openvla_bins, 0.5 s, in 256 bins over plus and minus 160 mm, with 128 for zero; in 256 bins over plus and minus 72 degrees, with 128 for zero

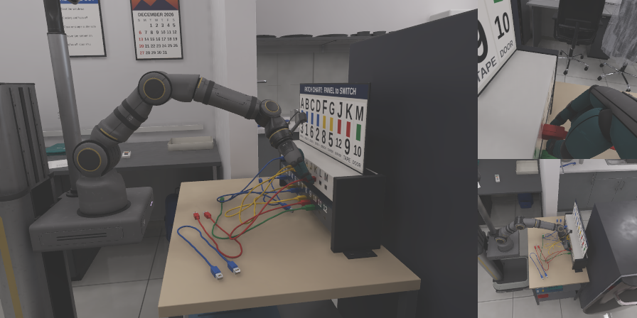R 190 48 844, 61 76 22, -14 38 -91, 3, tips 6 31 102, 13 55 106, 5 37 53. Base. Camera 394, -3 -97 -23

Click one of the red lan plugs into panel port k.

101 111 118 128 128 128 42 132 121 130 128 130 128 128 128 133 128 128 128
